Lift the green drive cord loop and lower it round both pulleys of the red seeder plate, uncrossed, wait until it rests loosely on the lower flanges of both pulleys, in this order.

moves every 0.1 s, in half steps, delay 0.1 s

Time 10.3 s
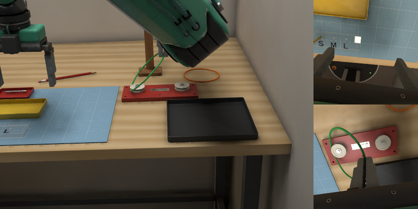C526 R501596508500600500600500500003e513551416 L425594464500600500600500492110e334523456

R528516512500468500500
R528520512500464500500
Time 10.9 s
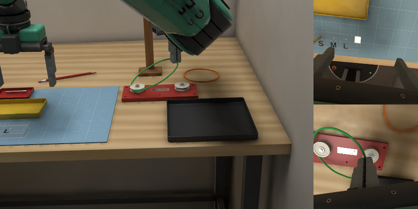C526 R510603512500600500592500538003e514546419 L425594464500600500600500492110e334523456

R518528510500462500500
R516530508500464500500
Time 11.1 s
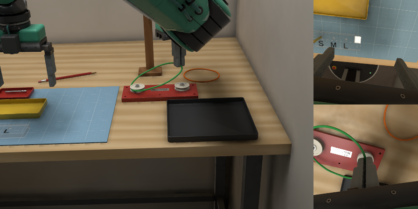C526 R511606514500600500588500548003e514545420 L425594464500600500600500492110e334523456

R514530508500466500500
R512528506500466498500
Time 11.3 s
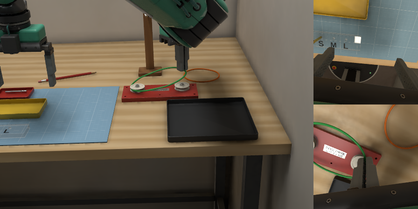C526 R514610515499600500579501562003e512544423 L425594464500600500600500492110e334523456

R506528502502474498500
R502526500502482500500
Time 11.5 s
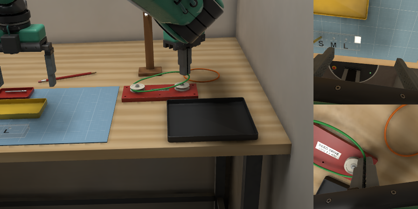C526 R515614516500600500570500571003e511543424 L425594464500600500600500492110e334523456

R502520496500494500500
R504510492500508500500
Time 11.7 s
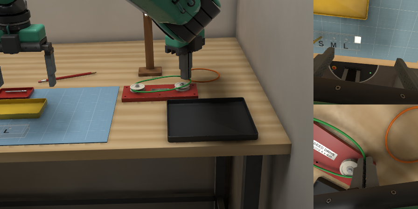C526 R515616516500600500567500574003e510543424 L425594464500600500600500492110e334523456

R506502488500522498500
R510498484500532498500
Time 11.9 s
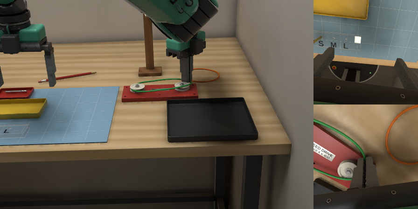C526 R516618516500600500570500571003e510544424 L425594464500600500600500492110e334523456

R510496482502536500500
R510498482502538500500
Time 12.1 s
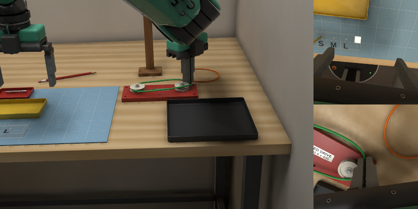C526 R517618515500600500577500564003e511545423 L425594464500600500600500492110e334523456

R508498484500538500500
R506498484500536500500
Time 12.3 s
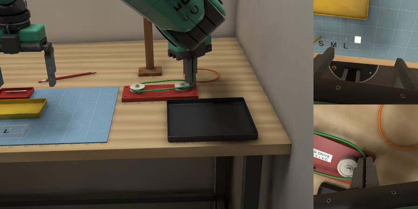C526 R519618513500600500587500549003e512547420 L425593464500600500600500492110e334523456

R504496484500536500500
R504496484500538500500
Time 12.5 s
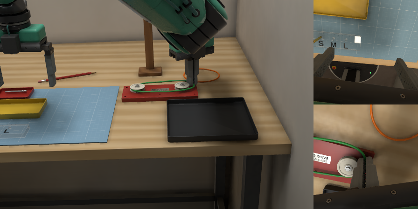C526 R519618512500600500592500540003e513547419 L425594464500600500600500492110e334523456

R502496486500538500500
R500498486500536500500
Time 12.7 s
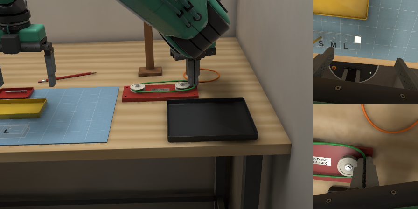C526 R520618510500600500597500523003e514549417 L425594464500600500600500492110e334523456

R500496486500536500500e504502494
R498496484500536500500
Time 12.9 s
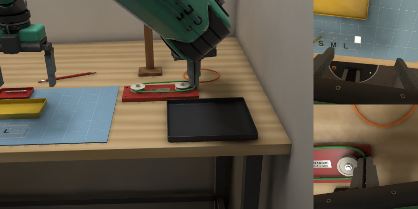C526 R520618509500600500600500510003e515550415 L425594464500600500600500492110e334523456

R496496482500536500500
R496498480500538500500
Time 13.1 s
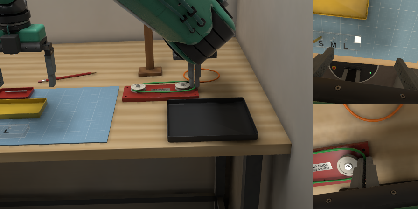C526 R520618507500600500600500496003e516551414 L425594464500600500600500492110e334523456

R494498480500538500500
R492498480500536498500
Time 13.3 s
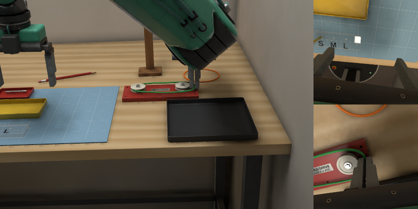C526 R520618505500600500598500481003e516553411 L425594464500600500600500492110e334523456

R490498482500536498500
R488498480500536500500
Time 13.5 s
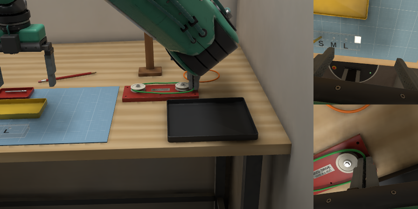C526 R520618504500600500596500471003e516554410 L425593464500600500600500492110e334523456

R486498482500536500500
R484498482502538500500
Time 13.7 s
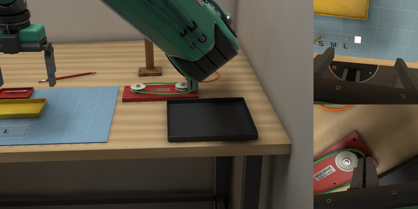C526 R518618501500600500589500455003e516556408 L425594464500600500600500492110e334523456

R482498484502538500500
R482498486500536500500
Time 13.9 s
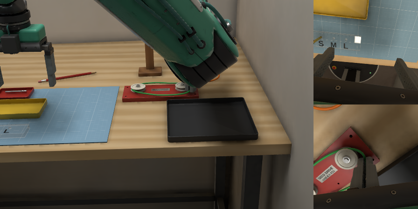C526 R517618500500600500584500446003e515557406 L425594464500600500600500492110e334523456

R478498488500536500500
R474498490500536500500
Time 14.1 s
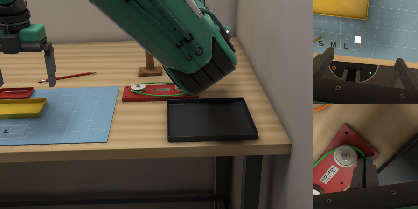C526 R515618499500600500573500432003e514560404 L425594464500600500600500492110e334523456

R474498494500536500500
R474498496500538500500
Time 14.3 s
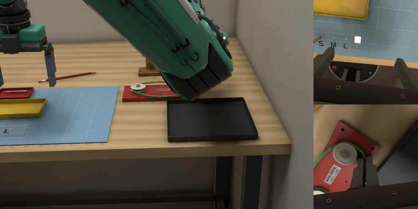C526 R513618498500600500566500425003e513561404 L425594464500600500600500492110e334523456

R474498500500538500500
R474496500500534500500
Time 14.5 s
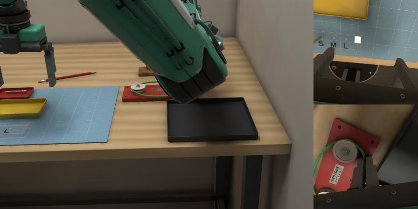C526 R510618498500600500551500414003e509563404 L425594464500600500600500492110e334523456

R484496500500520500500
hold
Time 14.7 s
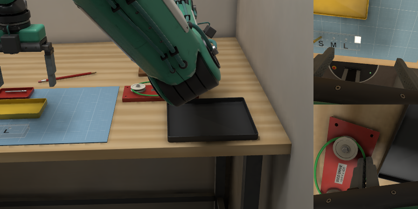C526 R507618498500600500541500409003e508564404 L425594464500600500600500492110e334523456

hold
hold
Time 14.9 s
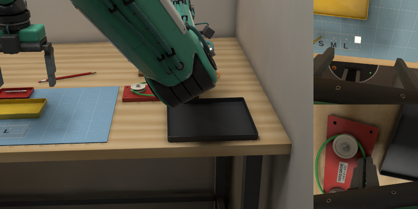C526 R507618498500600500540500408003e508564404 L425594464500600500600500492110e334523456

hold
R498496498500500498513
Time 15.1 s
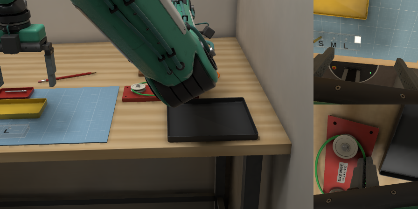C526 R507618498500600500540500409003e508564404 L425594464500600500600500492110e334523456

hold
hold
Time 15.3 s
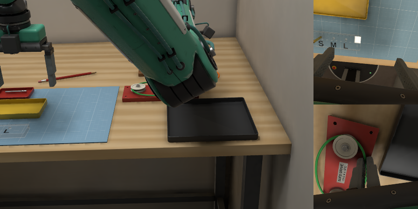C526 R507618498500600500540500409016e508564404 L425594464500600500600500492110e334523456

R498498498
R498494498
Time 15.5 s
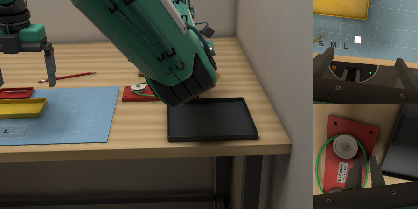C526 R507618498500600500540500409016e508564404 L425594464500600500600500492110e334523456

R498470496
R500442492500496500500e518488500
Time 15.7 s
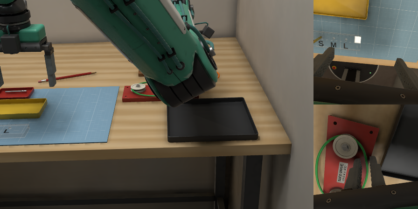C526 R507618498500600500540500409016e508564404 L425594464500600500600500492110e334523456

R502430478500482500500e532488490
R506428464500470500500
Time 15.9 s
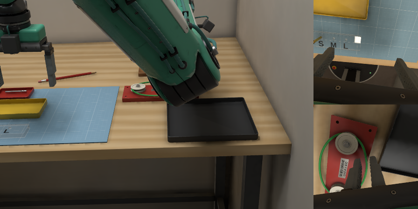C526 R507610497501600500543500410016e512562403 L425594464500600500600500492110e334523456

R508430456500464500500
R510430454500462502500
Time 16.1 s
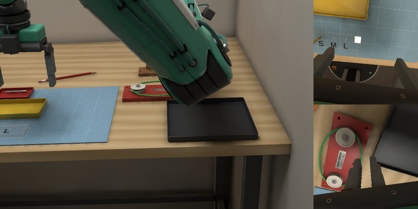C526 R509603493501600500554500416016e517562399 L425594464500600500600500492110e334523456

R510432454498462502500
R510434456498462500500e552470480
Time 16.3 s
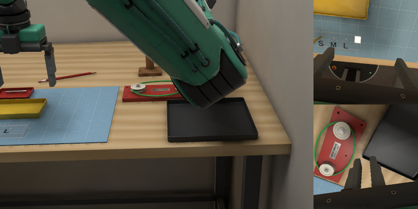C526 R509597489500600501563501422016e519561398 L425593464500600500600500492110e334523456

R508440460498466500500e564454483
R506450466498472500500e564448485
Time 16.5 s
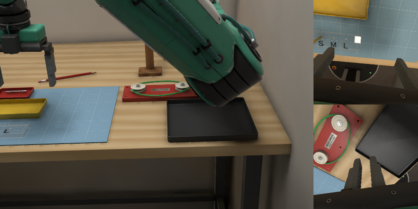C526 R511589484500600501575500434016e528556394 L425593464500600500600500492110e334523456

R502470478498484500500e538466492
hold
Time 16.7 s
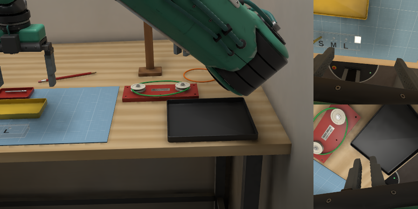C526 R512584481501600500581500441016e533552392 L425594464500600500600500492110e334523456

hold
hold
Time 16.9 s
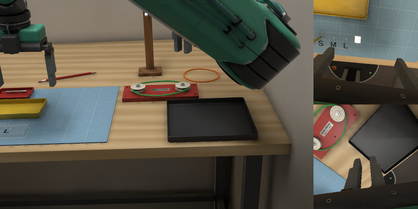C526 R512584480501600500582500442016e534551392 L425594464500600500600500492110e334523456

hold
hold
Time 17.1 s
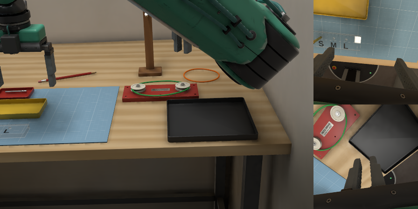C526 R512584480500600500582500442016e534551392 L425594464500600500600500492110e334523456

hold
hold
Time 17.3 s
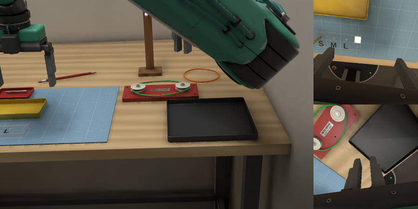C526 R512584480500600500581500442016e534551392 L425594464500600500600500492110e334523456

hold
hold
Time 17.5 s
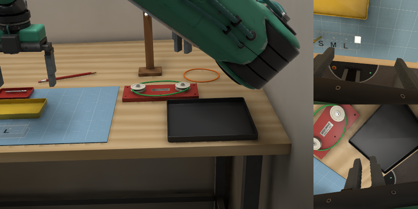C526 R512584480500600500581500442016e534551392 L425594464500600500600500492110e334523456

R498496498
hold
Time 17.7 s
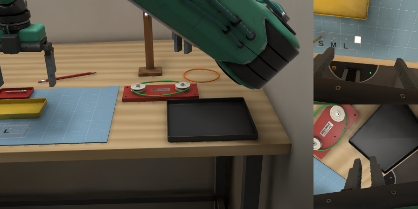C526 R512584480500600500581500442016e534551392 L425594464500600500600500492110e334523456

hold
hold
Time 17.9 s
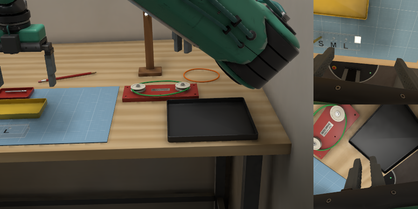C526 R512584480500600500581500442016e534551392 L425594464500600500600500492110e334523456

hold
hold
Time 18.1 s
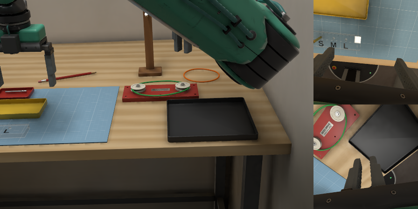C526 R512584480500600500581500442016e534551392 L425594464500600500600500492110e334523456

hold
hold
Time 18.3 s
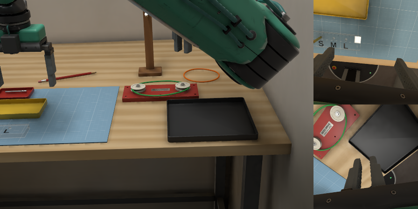C526 R512584480500600500581500442016e534551392 L425594464500600500600500492110e334523456

hold
hold
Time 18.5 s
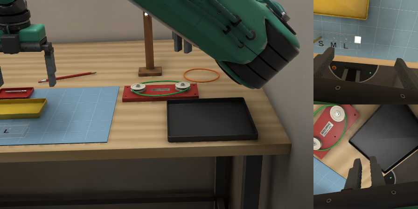C526 R512584480500600500581500442016e534551392 L425594464500600500600500492110e334523456

hold
hold
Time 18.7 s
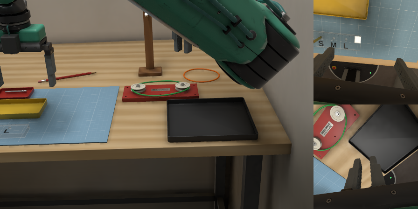C526 R512584480500600500581500442016e534551392 L425594464500600500600500492110e334523456

hold
hold
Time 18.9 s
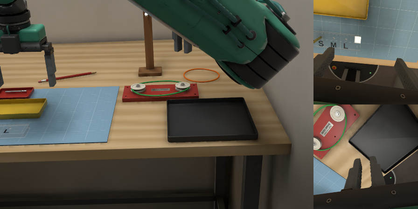C526 R512584480500600500581500442016e534551392 L425594464500600500600500492110e334523456

hold
hold
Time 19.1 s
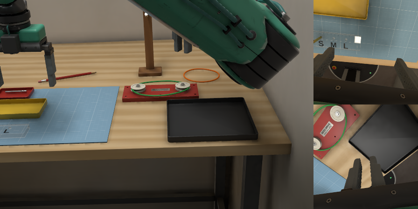C526 R512584480500600500581500442016e534551392 L425594464500600500600500492110e334523456

hold
hold
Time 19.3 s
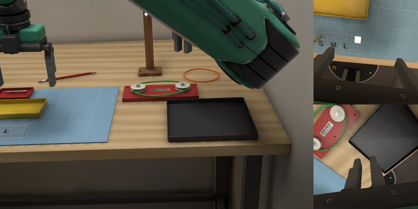C526 R512584480500600500581500442016e534551392 L425594464500600500600500492110e334523456

done
